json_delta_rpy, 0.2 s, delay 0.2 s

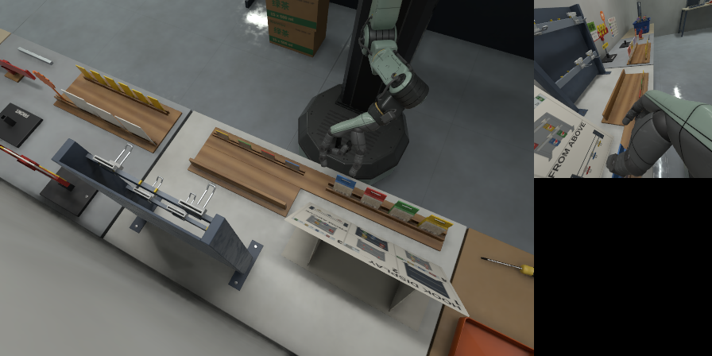R 566 118 153, 68 21 -70, 6 -97 -23, 43, tips 19 14 149, 19 99 150, 8 52 89, -13 48 80. Base. Camera 972 217 997, -30 -28 -91, -53 85 -8

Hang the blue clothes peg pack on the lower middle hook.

{"arm": {"position": {"x": -3.4, "y": 6.1, "z": -2.6}}}
